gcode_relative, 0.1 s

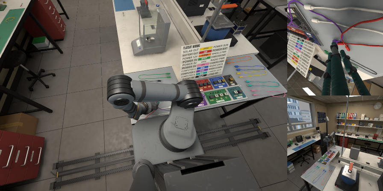R 344 -4 929, 46 -58 -67, -42 52 -74, 33. Base. Camera 3 158 1700, 46 -8 -89, -17 -98 0

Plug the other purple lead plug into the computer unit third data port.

G4 P0
